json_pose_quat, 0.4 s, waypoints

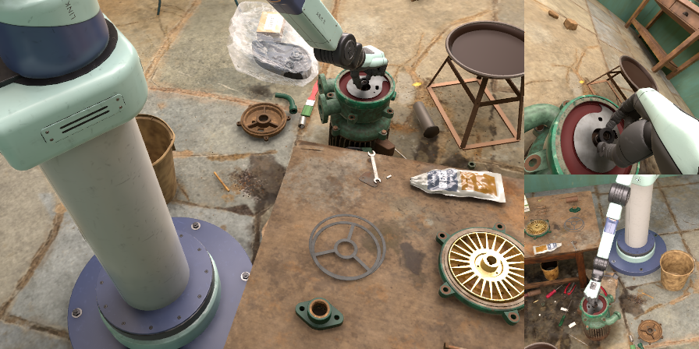R 718 76 318, 17 2 -99, 98 11 17, 13, tips 16 23 125, 16 58 123, 6 45 63, -10 43 56, -22 42 51. Camera -54 -648 1187, 32 55 -77, 82 -57 -6
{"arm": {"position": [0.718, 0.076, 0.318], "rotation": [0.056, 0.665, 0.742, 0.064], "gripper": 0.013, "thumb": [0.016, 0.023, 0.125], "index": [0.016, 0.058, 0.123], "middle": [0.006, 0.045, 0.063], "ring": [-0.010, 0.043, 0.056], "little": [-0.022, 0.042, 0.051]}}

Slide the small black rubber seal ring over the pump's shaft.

{"arm": {"position": [0.723, 0.078, 0.317], "rotation": [0.023, 0.667, 0.744, 0.027], "gripper": 0.000, "thumb": [0.019, 0.053, 0.116], "index": [0.018, 0.045, 0.119]}}
